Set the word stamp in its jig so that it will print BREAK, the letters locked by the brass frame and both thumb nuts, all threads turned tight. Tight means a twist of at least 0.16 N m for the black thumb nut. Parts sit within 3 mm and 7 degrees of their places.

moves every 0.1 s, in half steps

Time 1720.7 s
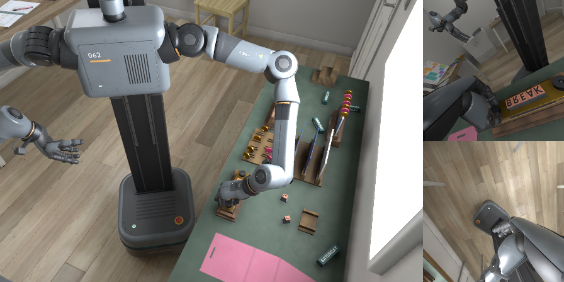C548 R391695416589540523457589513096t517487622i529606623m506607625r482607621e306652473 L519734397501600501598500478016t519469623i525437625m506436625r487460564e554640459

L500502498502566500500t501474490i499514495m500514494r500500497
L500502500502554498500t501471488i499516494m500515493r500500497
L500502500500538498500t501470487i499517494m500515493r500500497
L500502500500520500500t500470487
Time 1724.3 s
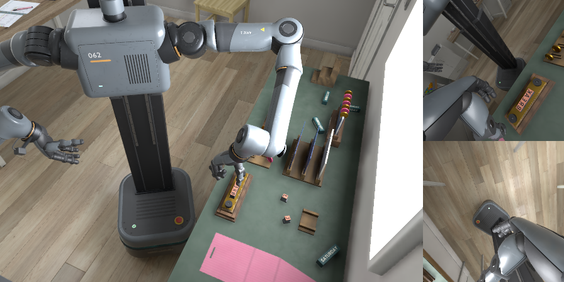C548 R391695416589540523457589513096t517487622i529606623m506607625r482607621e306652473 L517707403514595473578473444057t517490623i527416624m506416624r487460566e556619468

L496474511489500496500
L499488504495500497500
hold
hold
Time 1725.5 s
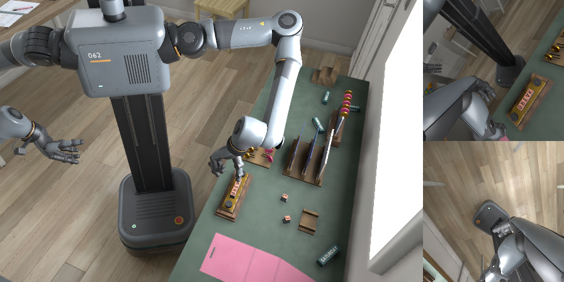C548 R391695416589540523457589513096t517487622i529606623m506607625r482607621e306652473 L517704404516594470578469445057t517490623i527416624m506416624r487460566e556615472

done
